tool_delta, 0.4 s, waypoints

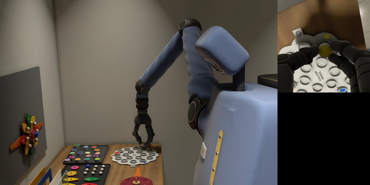R 5 652 1844, 0 100 1, 89 1 -46, 20, tips 0 -21 177, 15 21 178, -15 21 178. Base. Camera 707, -1 18 98, 100 4 0

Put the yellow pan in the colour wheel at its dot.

R499499500500500500485t500507498i500494498m500494498 B500500500
